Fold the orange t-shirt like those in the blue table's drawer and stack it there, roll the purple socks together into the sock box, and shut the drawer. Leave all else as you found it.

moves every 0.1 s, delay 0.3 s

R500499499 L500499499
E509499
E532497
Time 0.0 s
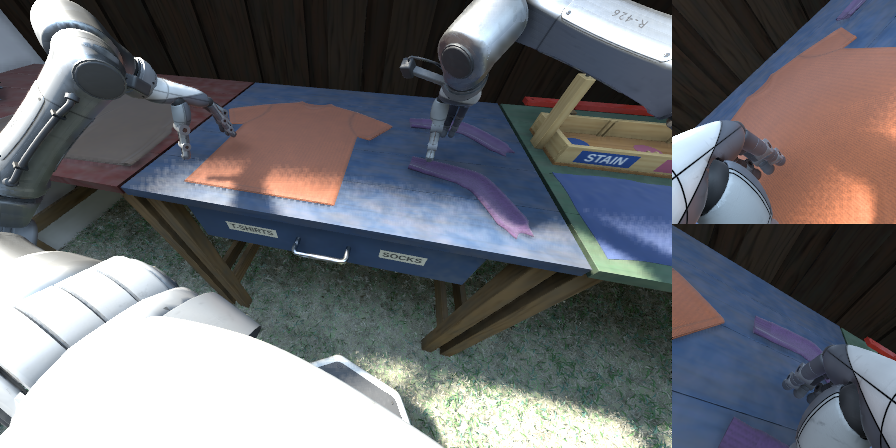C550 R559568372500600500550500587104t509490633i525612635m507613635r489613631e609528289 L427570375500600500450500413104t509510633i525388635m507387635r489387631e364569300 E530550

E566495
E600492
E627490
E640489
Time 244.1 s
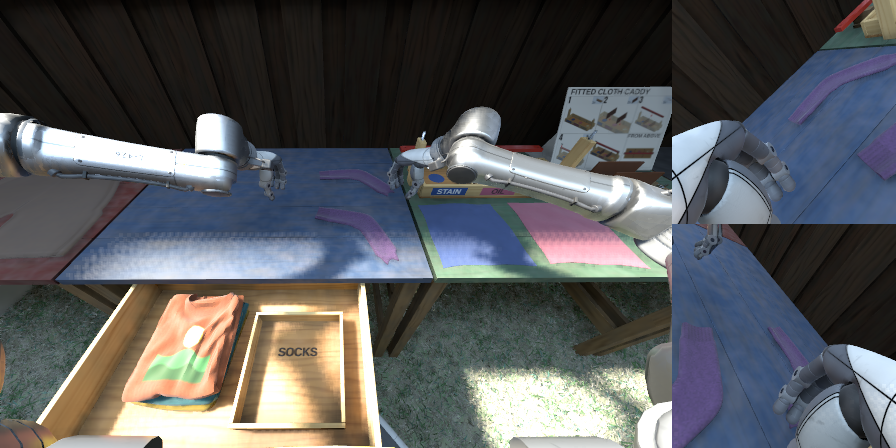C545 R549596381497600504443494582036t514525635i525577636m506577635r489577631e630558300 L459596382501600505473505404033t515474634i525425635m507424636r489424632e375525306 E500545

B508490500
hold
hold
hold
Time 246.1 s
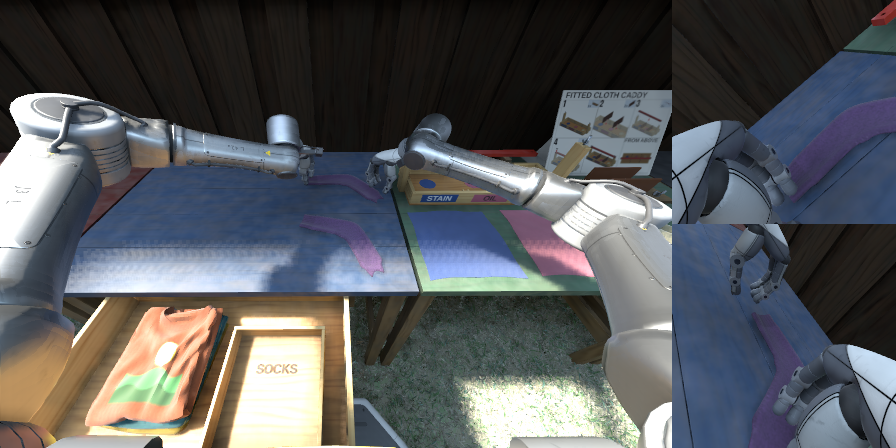C545 R536609403498600501435498576035t514525635i525576635m506576635r489577631e614565317 L478609417501600505489505401023t515469634i525429635m507430636r489428632e408536329 E500545

R494503507 L507503512501498500500
hold
hold
L499498499
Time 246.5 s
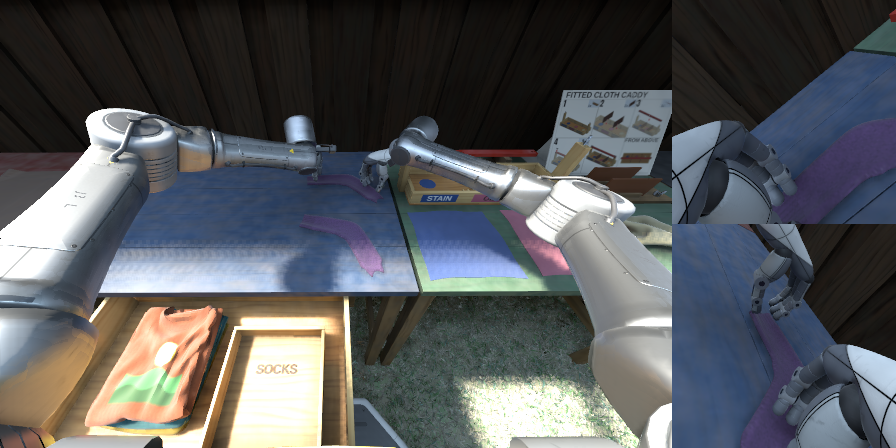C545 R532613410499600501433499574035t514525635i525576635m506576635r489577631e606566322 L485613428500600506493506400023t515469634i525429635m507430636r489428632e422543334 E500545

R500499499
Lt500502500i500499500m500498499r500499500
R500502499 L499502500501500500500
R500505499 L499506500m500498500
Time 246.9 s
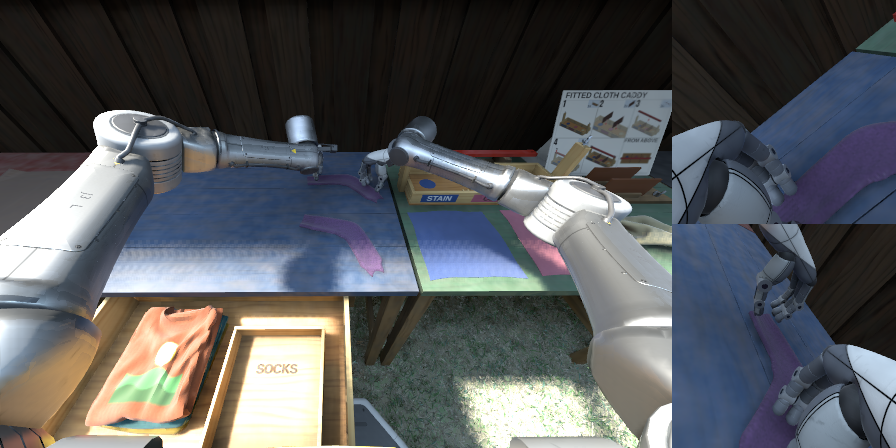C545 R532613410499600501433498574035t514525635i525576635m506576635r489577631e605567322 L485613429500600506494506400023t515469634i525429635m507430636r489428632e424543334 E500545

R499509499 L499509500501500500500i500499500e505507501
R499511499 L499511501502500500500
R499512498 L500511501
R499511498 L500512500
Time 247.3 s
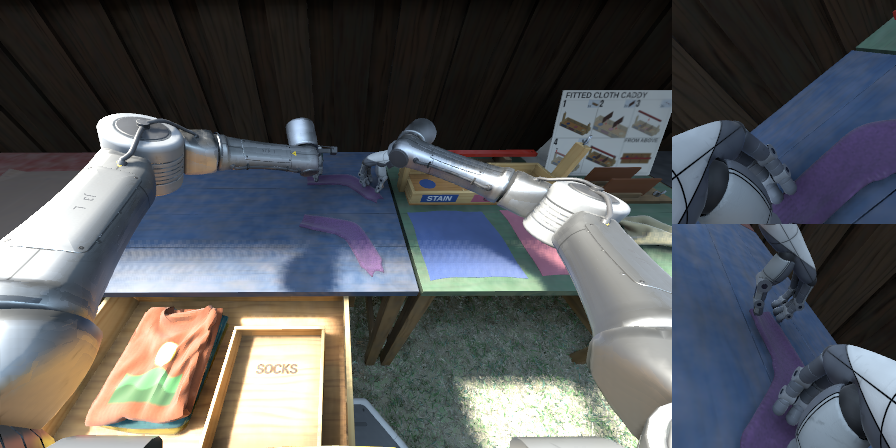C545 R532614410499600501433498574035t514525635i525576635m506576635r489577631e605567322 L485614429500600507494507400026t515471634i525428635m507428635r489427632e424545334 E500545

R499510499 L500510500501500499500
R500508499 L499508500502500499500
L499504500
hold
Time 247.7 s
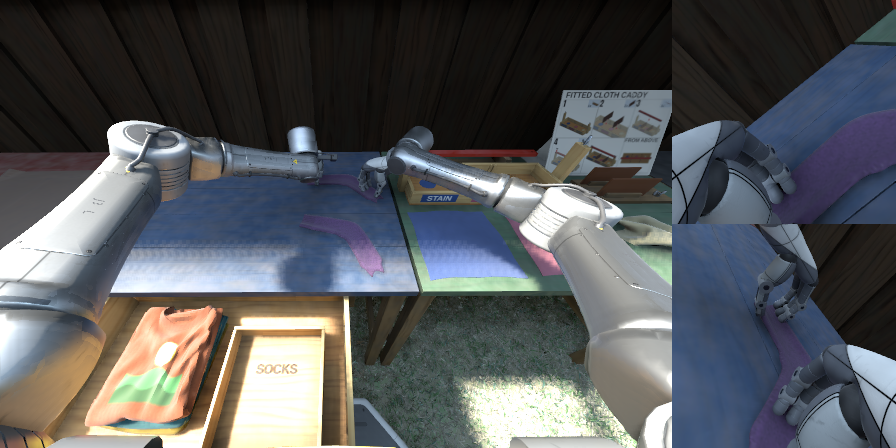C545 R532619410499600501433498574035t514525635i525576635m506576635r489577631e605570322 L485620430500600509494509401027t515471634i525428635m507427636r489427632e425547335 E500545

hold
R499501500
Rt500502500i500498500m500498500r500498500 Lt500498500i500501500m500502500r500502500
Rt500505499m500499500r500495500 Lt500496500r500504500
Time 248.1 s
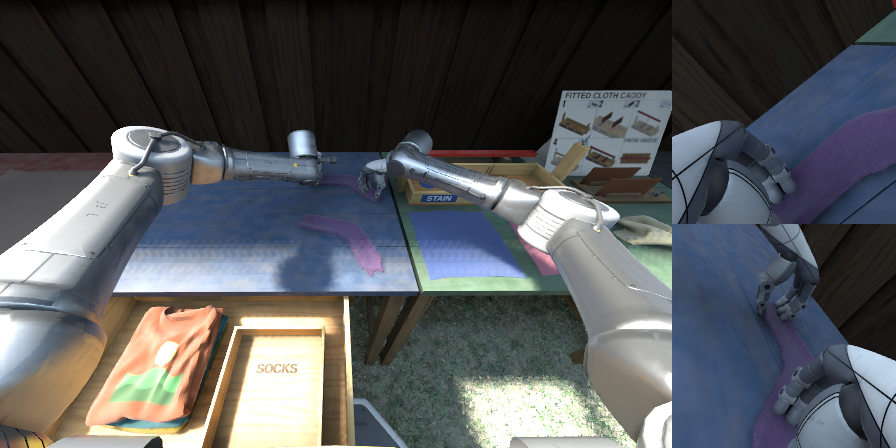C545 R532621411499600502433498574034t514526634i525576635m506576635r489577631e604571322 L485620431501599510494510401027t515471634i525428635m507427636r489427632e425549335 E500545

Rt501512498i500494499m500497500r500494500 Lt501489498i499505499m500504499r500506500
Rt502518496i499491498m500496499r500495500 Lt502481495i499509498m500505498
Rt501516496i499491498m500495499r500496500 Lt502479494i499511497m500506498r500503499
R499500499t501514496i499492498m500495499r500497500 Lt501486496r500502499
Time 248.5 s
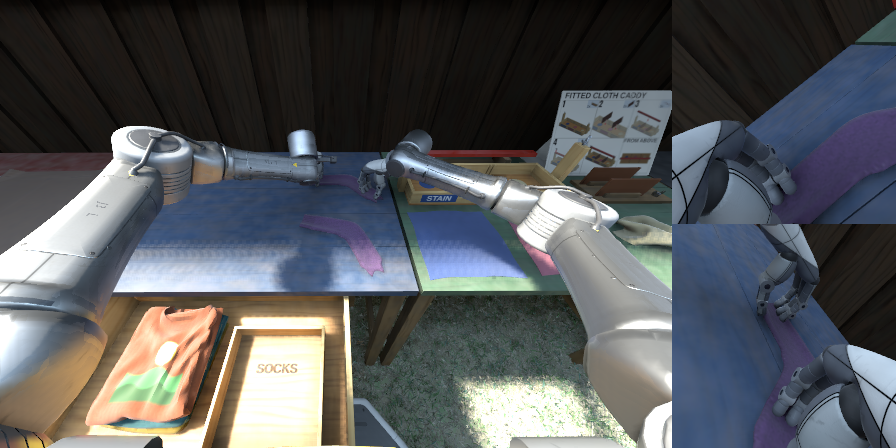C545 R532621411499600502433498574031t515528634i525574635m506575635r489574632e604571322 L485620431501600510494510401026t515471634i525429635m507429636r489430632e425549335 E500545

R499499499t499505498i500496499r500497500 L500499499t499496499m500503500r500503500
Rt498498501i500499500r500497500 Lt498501501i500501501
Rt498494503i501501501r500497500 Lt498504502i500500501m500501501r500503500
Rt498494503i501502501m500500501 Lt498505502
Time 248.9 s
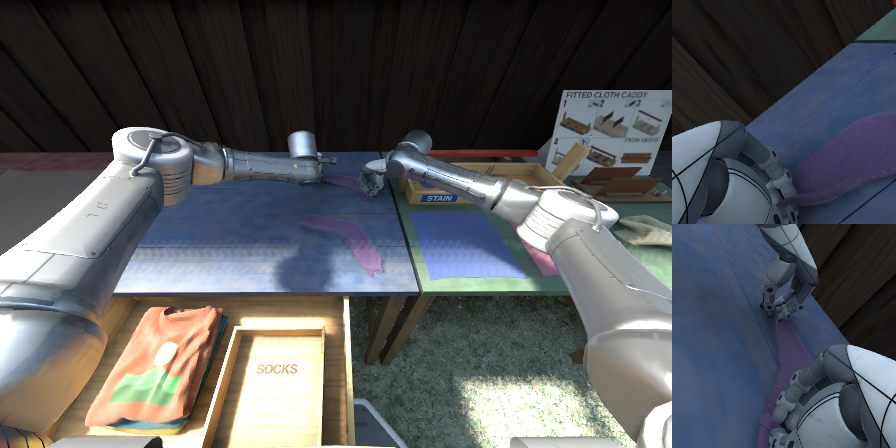C545 R532621411499600502433498574007t518544630i524565634m506570634r489569632e604571322 L485621431501599510494510401001t518453630i524437633m507435634r489434631e425550335 E500545

Rt498494502i501502501r500499500 Lt498505502r500503500
Rt499493502i500503501m500501501r500502500 L499500499
R499500500t499496501i500503501r500501500 Lt499504501i501499501r500501500
Rt500502500i499500500m501500500r500498500 Lt499505501i501498501m500499500r500497500
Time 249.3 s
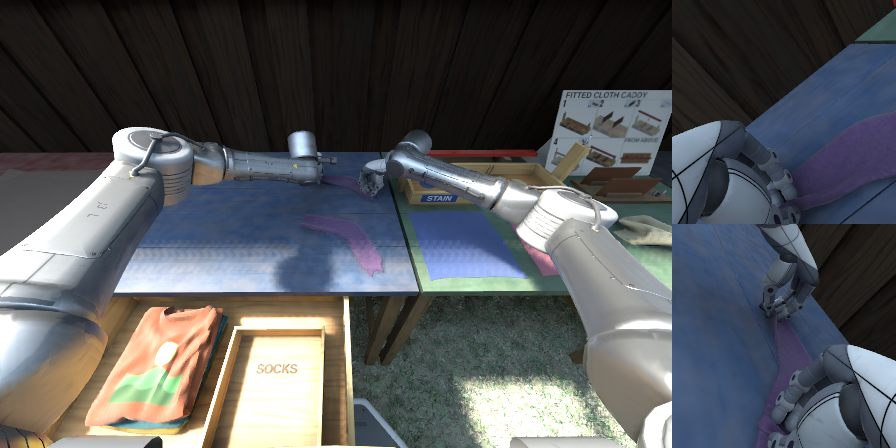C545 R532621411499600502433498574010t517541633i525565634m506568634r489565631e604571322 L485621431501599510494510401004t518457632i524437634m507436634r489437631e425550335 E500545

R499500500t500507498i500497499m500499499 Lt499507502i501498501m500499501r500495500
Rt500507498r500498500 Li500498501
Rt501511496i500494498m500497499 L500501499t499503501i500499500r500501500
Rt501516494i499491497m500495499 L500501499t500496499i499504499m500502499r500505500
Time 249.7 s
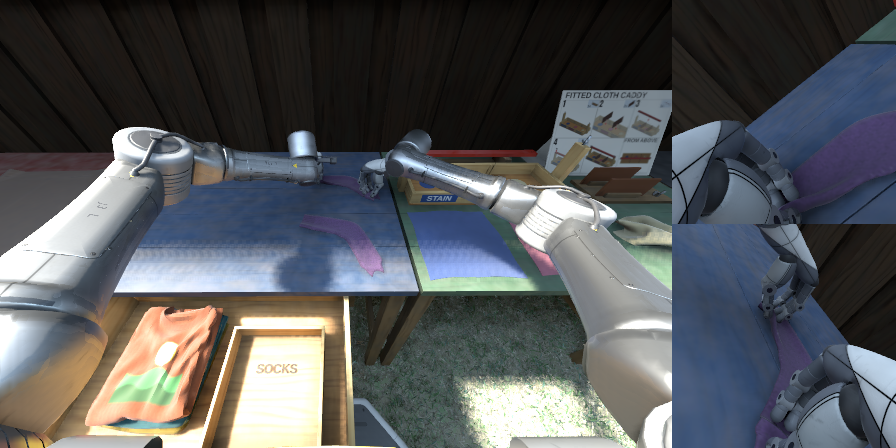C545 R532621411499600502433498574014t516537633i524567635m506568635r489566632e604571322 L485621431501599510494510401006t517458632i525437635m507436635r489438631e425550335 E500545

R499499499t501516493i499491497 Lt501490497i499508497m500504498
Rt500513495m500496499r500499500 Lt501489497
Rt501515493i499490497m500496499 Lt500490496i499506498m500503499r500502500
Rt501517492i498488496r500498500 L499500499t501485494i499509497m500504499
